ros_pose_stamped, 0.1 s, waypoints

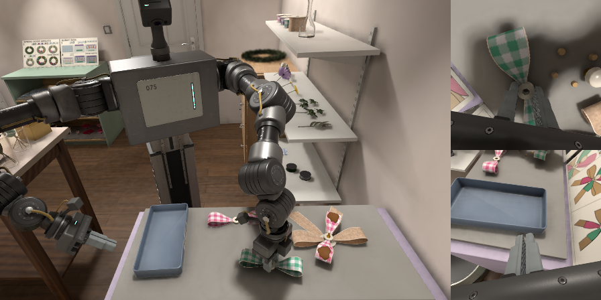R 463 -285 108, 25 72 -64, 96 -11 25, 3. L 654 101 49, 0 0 -100, -42 91 0, 23. Base. Camera 1022 -162 688, -79 31 -53, 39 92 -4
right_pose: {position: {x: 0.4632, y: -0.2853, z: 0.1076}, orientation: {x: -0.641, y: -0.641, z: -0.380, w: 0.185}}
right_gripper: {position: 0.0030}
left_pose: {position: {x: 0.6544, y: 0.1014, z: 0.0487}, orientation: {x: 0.214, y: -0.977, z: -0.001, w: 0.001}}
left_gripper: {position: 0.0230}
base: {forward: 0.0000, left: 0.0000, turn_left: 0.000}

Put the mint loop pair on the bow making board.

right_pose: {position: {x: 0.4633, y: -0.2846, z: 0.1078}, orientation: {x: -0.640, y: -0.641, z: -0.380, w: 0.185}}
right_gripper: {position: 0.0065}
left_pose: {position: {x: 0.6554, y: 0.1008, z: 0.0319}, orientation: {x: 0.215, y: -0.977, z: -0.001, w: 0.000}}
left_gripper: {position: 0.0169}
